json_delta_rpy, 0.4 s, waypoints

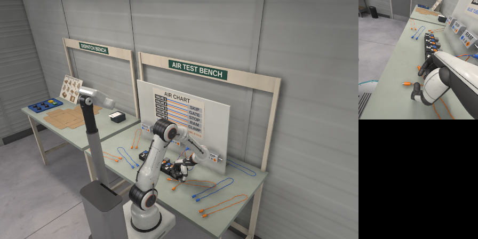R 443 103 914, -38 3 -93, 26 96 -7, 13, tips 24 42 155, 25 92 156, 9 62 106, -14 57 94, -30 56 85. Base. Camera -537 -763 2063, 67 57 -46, 64 -77 -2

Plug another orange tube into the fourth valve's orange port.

{"arm": {"position": {"x": 1.9, "y": -1.9, "z": -38.8}, "rotation": {"roll": 4.0, "pitch": -0.9, "yaw": 3.4}, "thumb": {"thumb_x": 0.0, "thumb_y": -0.2, "thumb_z": 0.2}, "index": {"index_x": -0.1, "index_y": 0.0, "index_z": -0.3}, "middle": {"middle_x": -0.7, "middle_y": 0.1, "middle_z": -0.2}, "ring": {"ring_x": 0.0, "ring_y": 0.1, "ring_z": 0.0}, "little": {"little_x": 0.9, "little_y": 0.2, "little_z": -0.7}}, "base": {"forward": 0.1, "left": 0.0, "turn_left": 0.0}}
